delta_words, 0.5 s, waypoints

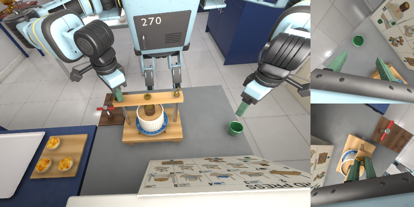R -161 365 339, 0 100 0, -65 0 76, 16. L 290 407 300, 0 100 0, -81 0 -58, 78. Base. Camera 1340, -6 77 63, 100 8 0

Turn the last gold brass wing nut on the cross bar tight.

R right 0 open 20 L right 0 B500500500
